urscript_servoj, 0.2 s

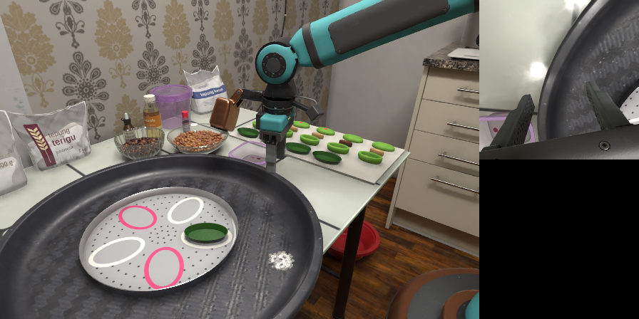R joints -7 -2 116 0 65 -1, 604 65 97, 0 1 -100, -14 99 1, 65. Camera 343 678 449, 45 -76 -46, -87 -50 -2
servoj([-0.1171, -0.0313, 2.0332, 0.0061, 1.1331, -0.0219])
rq_move(104)

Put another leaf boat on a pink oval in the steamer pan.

servoj([-0.0002, -0.0626, 2.0680, -0.0029, 1.1334, -0.0391])
